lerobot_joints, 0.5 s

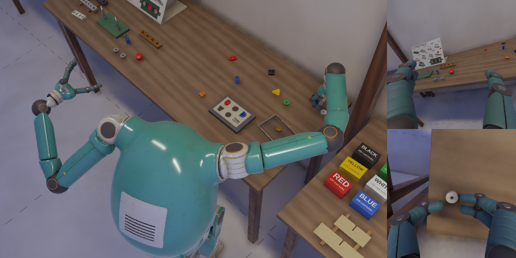R joints 97 87 -61 78 95 -92 -65, 565 -457 26, -1 0 -100, 17 98 0, 28, tips 0 -23 130, 12 23 131, -12 22 130. L joints -21 29 89 129 133 -58 28, 262 499 221, 96 -27 -7, -27 -89 -36, 126, tips 0 75 145, 12 -74 147, -12 -74 147. Torso joints 329. Base. Camera -547 -493 1445, 48 30 -82, 41 -91 -10
{"right_j1.pos": 96.7, "right_j2.pos": 86.6, "right_j3.pos": -61.2, "right_j4.pos": 77.6, "right_j5.pos": 95.2, "right_j6.pos": -91.6, "right_j7.pos": -64.6, "right_grip.pos": 23, "right_thumb_x.pos": 0.0, "right_thumb_y.pos": -23.2, "right_thumb_z.pos": 129.7, "right_index_x.pos": 11.5, "right_index_y.pos": 22.6, "right_index_z.pos": 130.8, "right_middle_x.pos": -11.5, "right_middle_y.pos": 22.1, "right_middle_z.pos": 130.4, "left_j1.pos": -21.1, "left_j2.pos": 29.0, "left_j3.pos": 89.1, "left_j4.pos": 129.2, "left_j5.pos": 132.7, "left_j6.pos": -58.2, "left_j7.pos": 27.9, "left_grip.pos": 100, "left_thumb_x.pos": 0.0, "left_thumb_y.pos": 75.2, "left_thumb_z.pos": 145.4, "left_index_x.pos": 11.5, "left_index_y.pos": -74.1, "left_index_z.pos": 146.5, "left_middle_x.pos": -11.5, "left_middle_y.pos": -74.1, "left_middle_z.pos": 146.5, "t1.pos": 329.5, "forward.pos": 0.0, "left.pos": 0.0, "turn_left.pos": 0.0}

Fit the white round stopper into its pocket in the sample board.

{"right_j1.pos": 94.8, "right_j2.pos": 86.2, "right_j3.pos": -61.4, "right_j4.pos": 77.8, "right_j5.pos": 94.9, "right_j6.pos": -89.5, "right_j7.pos": -64.6, "right_grip.pos": 23, "right_thumb_x.pos": 0.0, "right_thumb_y.pos": -23.6, "right_thumb_z.pos": 129.7, "right_index_x.pos": 11.5, "right_index_y.pos": 22.1, "right_index_z.pos": 130.7, "right_middle_x.pos": -11.5, "right_middle_y.pos": 22.3, "right_middle_z.pos": 130.3, "left_j1.pos": -21.1, "left_j2.pos": 29.0, "left_j3.pos": 89.1, "left_j4.pos": 129.1, "left_j5.pos": 132.7, "left_j6.pos": -58.2, "left_j7.pos": 27.8, "left_grip.pos": 100, "left_thumb_x.pos": 0.0, "left_thumb_y.pos": 75.2, "left_thumb_z.pos": 145.4, "left_index_x.pos": 11.5, "left_index_y.pos": -74.1, "left_index_z.pos": 146.5, "left_middle_x.pos": -11.5, "left_middle_y.pos": -74.1, "left_middle_z.pos": 146.5, "t1.pos": 329.5, "forward.pos": -0.1, "left.pos": -0.1, "turn_left.pos": 0.0}
